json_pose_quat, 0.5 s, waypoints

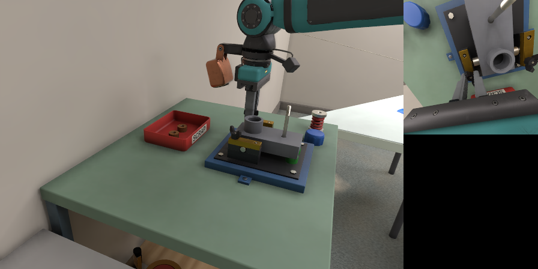R 795 6 932, 0 0 -100, -22 97 0, 15. Camera 467 611 1190, 56 -71 -43, -77 -63 4
{"arm": {"position": [0.795, 0.006, 0.932], "rotation": [0.002, 0.112, -0.994, 0.001], "gripper": 0.015}}

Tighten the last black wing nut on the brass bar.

{"arm": {"position": [0.795, 0.006, 0.931], "rotation": [0.003, -0.134, -0.991, 0.000], "gripper": 0.007}}
